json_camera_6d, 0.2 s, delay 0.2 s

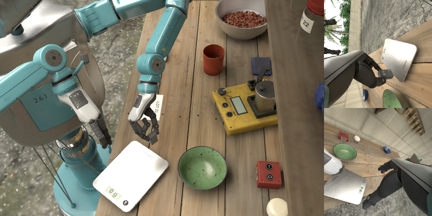R -181 57 900, 8 62 78, 61 59 -53, 96, tips 15 -12 123, 21 106 124, 4 106 125. L -35 85 1042, 44 82 36, 76 -55 35, 11, tips 15 -27 124, 18 -62 126, 7 -45 62. Camera 999, -8 -62 -78
{"right": {"position": [-0.181, 0.057, 0.900], "rotation": [0.789, -0.518, 0.331, 0.609, 0.587, -0.533], "gripper": 0.096, "thumb": [0.015, -0.012, 0.123], "index": [0.021, 0.106, 0.124], "middle": [0.004, 0.106, 0.125]}, "left": {"position": [-0.035, 0.085, 1.042], "rotation": [-0.488, -0.118, 0.865, 0.756, -0.553, 0.351], "gripper": 0.011, "thumb": [0.015, -0.027, 0.124], "index": [0.018, -0.062, 0.126], "middle": [0.007, -0.045, 0.062]}}

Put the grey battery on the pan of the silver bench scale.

{"right": {"position": [-0.181, 0.057, 0.900], "rotation": [0.789, -0.519, 0.330, 0.609, 0.587, -0.533], "gripper": 0.096, "thumb": [0.015, -0.012, 0.123], "index": [0.021, 0.106, 0.124], "middle": [0.004, 0.106, 0.125]}, "left": {"position": [-0.097, 0.150, 1.039], "rotation": [-0.357, -0.197, 0.913, 0.872, -0.421, 0.250], "gripper": 0.000, "thumb": [0.017, -0.047, 0.118], "index": [0.019, -0.042, 0.118], "middle": [0.007, -0.045, 0.063]}}
